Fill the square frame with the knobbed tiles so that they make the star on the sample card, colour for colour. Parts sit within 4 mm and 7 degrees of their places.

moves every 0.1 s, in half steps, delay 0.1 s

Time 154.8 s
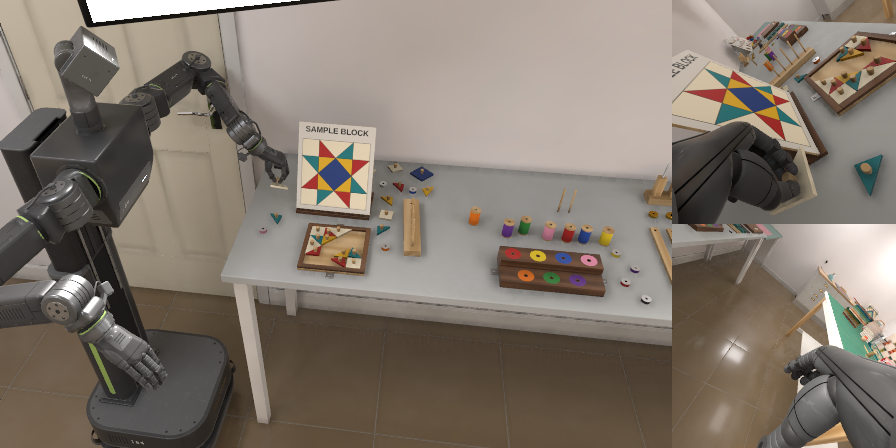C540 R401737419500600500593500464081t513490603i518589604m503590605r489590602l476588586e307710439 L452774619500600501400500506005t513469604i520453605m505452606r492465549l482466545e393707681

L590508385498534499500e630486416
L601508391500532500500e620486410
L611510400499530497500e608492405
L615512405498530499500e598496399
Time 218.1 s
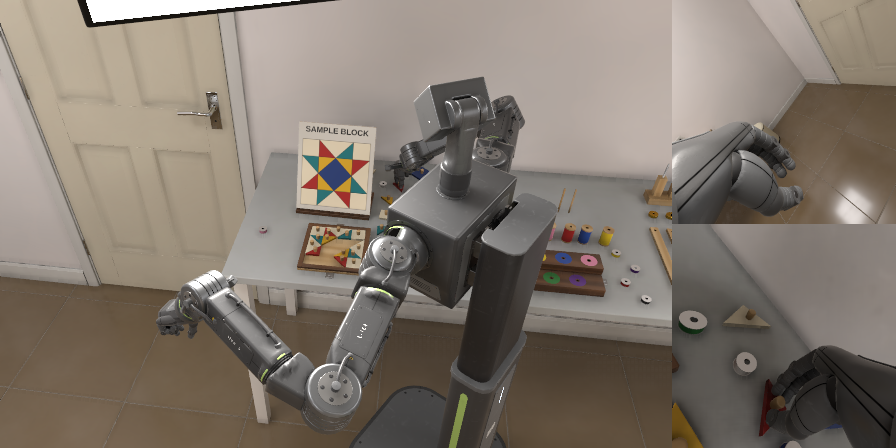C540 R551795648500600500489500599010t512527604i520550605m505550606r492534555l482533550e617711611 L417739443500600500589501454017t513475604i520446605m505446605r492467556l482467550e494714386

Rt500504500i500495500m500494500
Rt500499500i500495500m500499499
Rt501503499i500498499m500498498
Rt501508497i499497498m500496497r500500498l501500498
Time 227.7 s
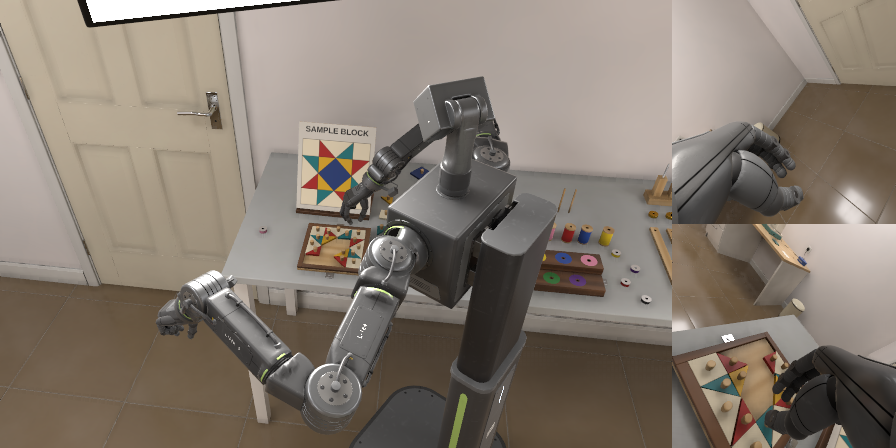C540 R511774575501600496402500480017t513524605i520554606m505555606r492534555l482533550e594703616 L417739443500600500589501454017t513475604i520446605m505446605r492467556l482467550e494714386

R504480444437540486500e496498499
R501468433418552479500e500496500 Le497494501
R497452425402564472500e504496501
R487436424387576465500e502500501 Le500494500
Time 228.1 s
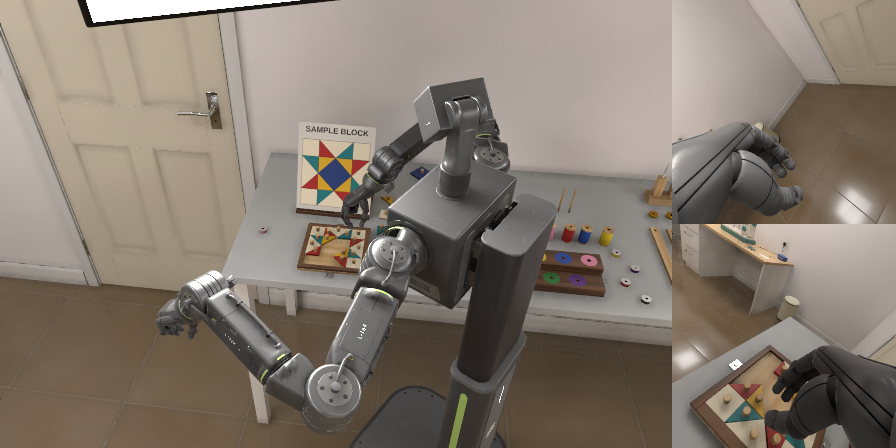C540 R511771564505592461400506502017t513524605i520554606m505555606r492534555l482533550e594703616 L417739443500600500589500454017t513475604i520446605m505446605r492467556l482467550e494713386

R477420429373586456500e503504499
R464408442361596448500e503504499 Le500506500
R454396462350602438500e504500499
R443394488340608430500e503502499
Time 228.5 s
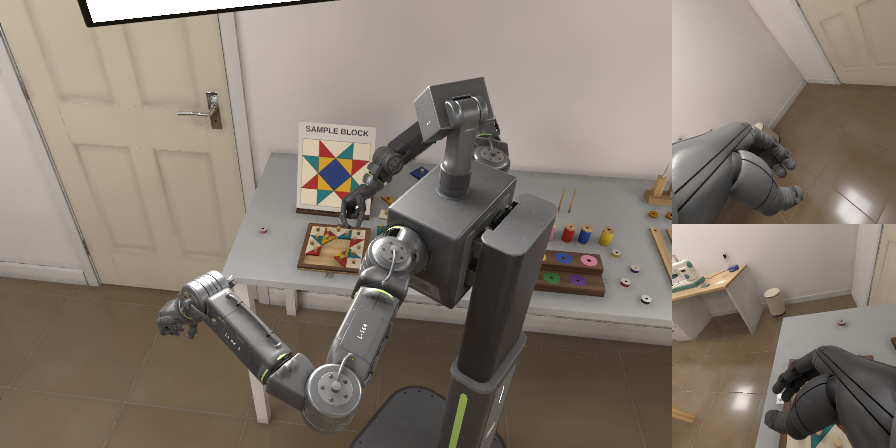C540 R506756552489545411416543532017t513524605i520554606m505555606r492534555l482533550e594703616 L417739443500600500589501454017t513475604i520446605m505446605r492467556l482467550e494714386

R435402519330612423500e506504500
R431418549323616416500
R435442575319616411500
R444472593315616410500
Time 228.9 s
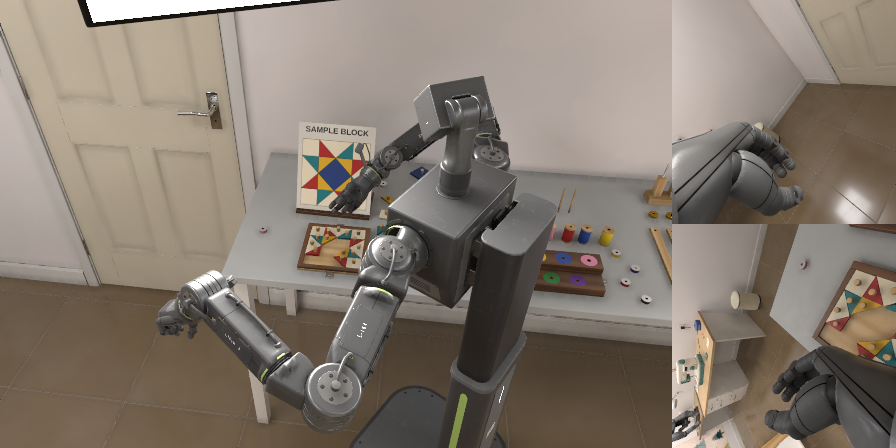C540 R492737557429472436467594494017t513524605i520554606m505555606r492534555l482533550e595703616 L417739443500600500589501454017t513475604i520446605m505446605r492467556l482467550e494713386

R460502601315616410500
R479532601317616410500
R502558589321616411500
R522574573328614416500
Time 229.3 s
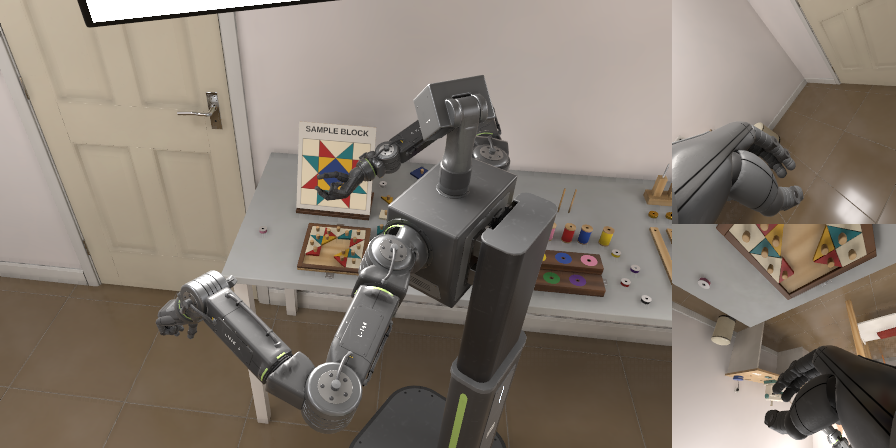C540 R486741576402494520481559422017t513524605i520554606m505555606r492534555l482533550e596703616 L417739443500600500589500454017t513475604i520446605m505446605r492467556l482467550e494713386

R540582551337612419500
R556582529350608423500e503498499 Le501500498
R565578509364604426500e502492501
R568568493380596431500
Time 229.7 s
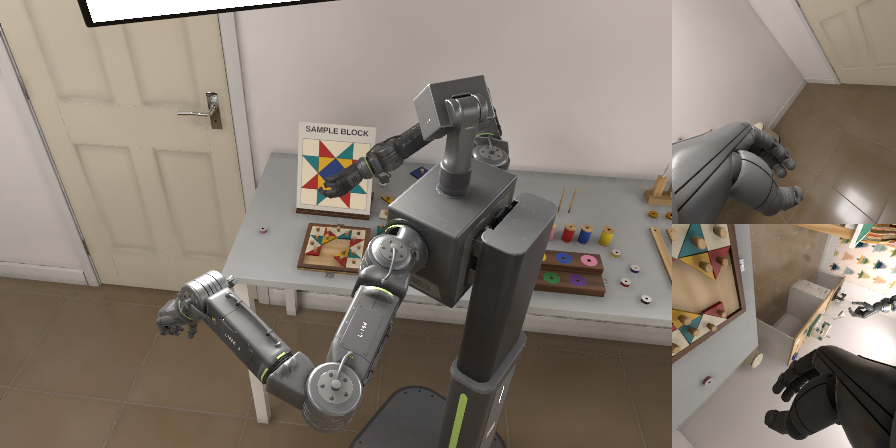C540 R494756583439565546440500420017t513524605i520554606m505555606r492534555l482533550e597704615 L417739443500600500589501454017t513475604i520446605m505446605r492467556l482467550e494712386

R565556481395588436500
R563544474411578443500
R556532472428566451500
R547522473442554458500
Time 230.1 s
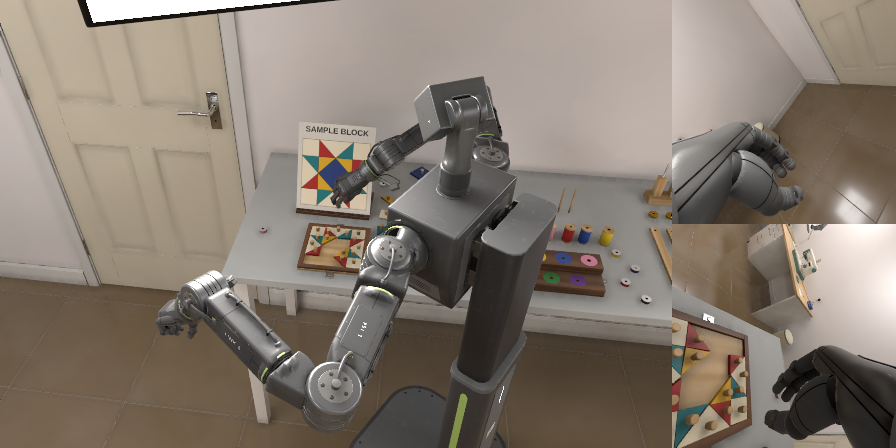C540 R504765580479595522411491454017t513524605i520554606m505555606r492534555l482533550e597704615 L417739443500600500589501454017t513475604i520446605m505446605r492467556l482467550e494712386

R537514478458540467500e496496499
R524508485471526478500e497490501
R513504492485514487500e496494501 Le500506500
hold
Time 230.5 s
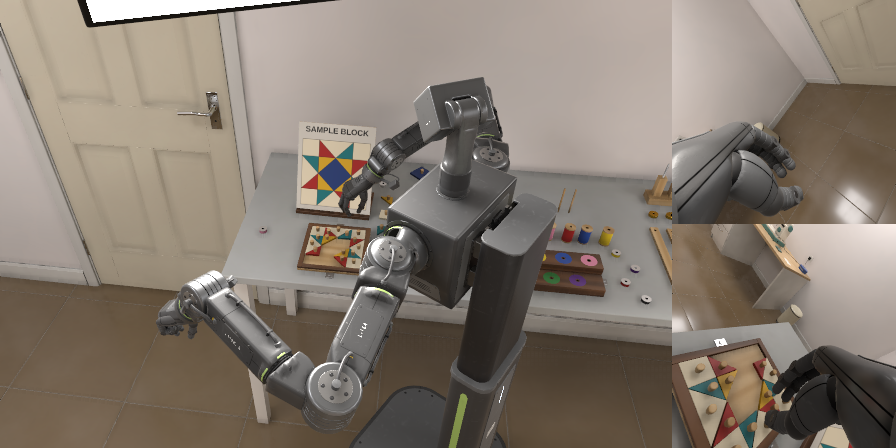C540 R510767576498600501403499477017t513524605i520554606m505555606r492534555l482533550e597704615 L417739443500600500589500454017t513475604i520446605m505446605r492467556l482467550e494712386

R504502499499502497500
hold
hold
R512500508
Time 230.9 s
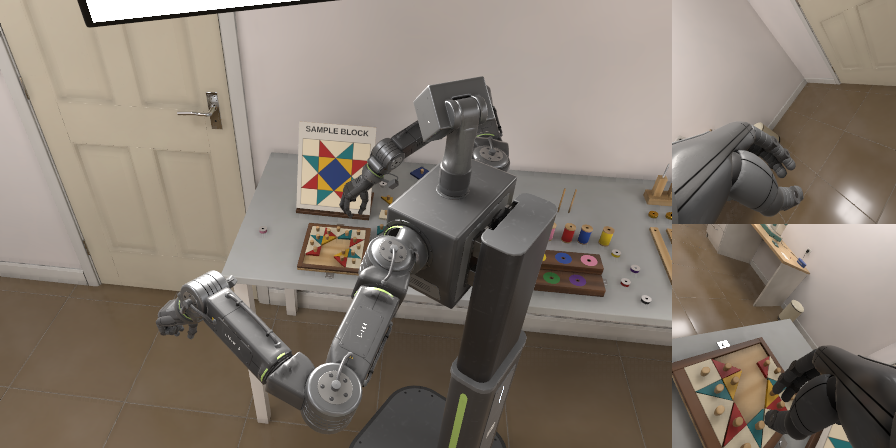C540 R511768576500600500402500478017t513524605i520554606m505555606r492534555l482533550e597704615 L417739443500600500589500454017t513475604i520446605m505446605r492467556l482467550e494713386

R522502518499502502500
R537506533
R552508547500504500500
R571512566502504501500
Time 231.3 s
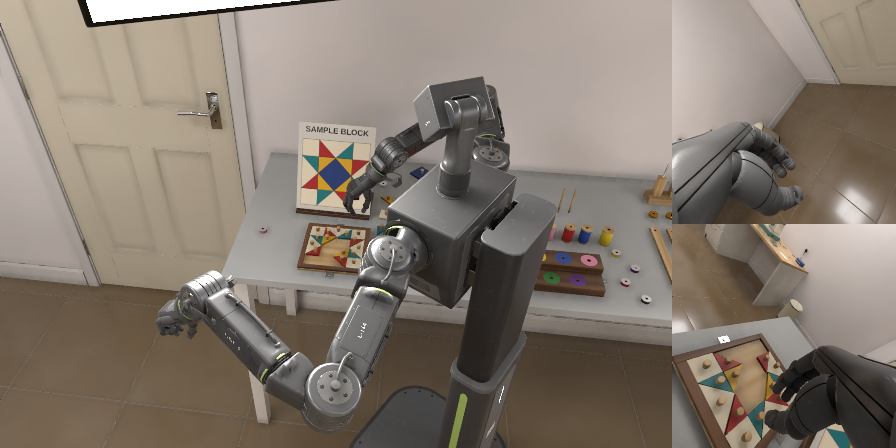C540 R515769580500600500402500479017t513524605i520554606m505555606r492534555l482533550e604705614 L417739443500600500589500454017t513475604i520446605m505446605r492467556l482467550e494713386

R585514581502506501500
R596518593500506500500
R599518602500508500500
R597520610500508500500
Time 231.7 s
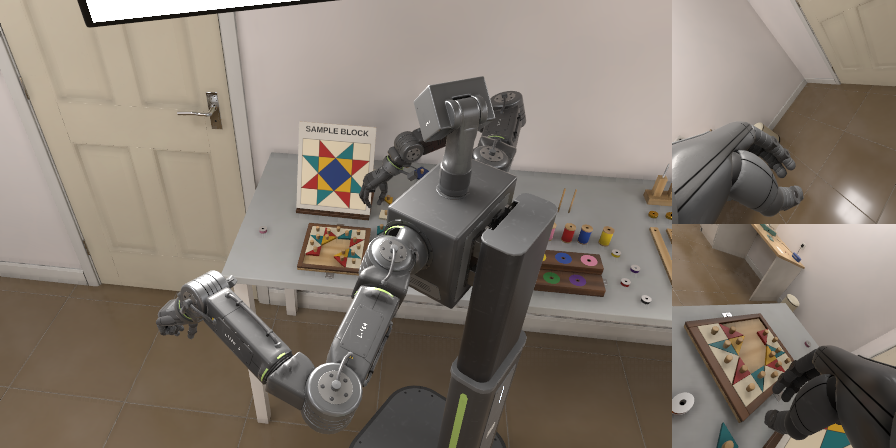C540 R529771594499600500402499483017t513524605i520554606m505555606r492534555l482533550e623707608 L417739443500600500589501454017t513475604i520446605m505446605r492467556l482467550e494713386

R590520616500508500500
R577520624501508498500
R560520631501508498500
R535520638503510499500
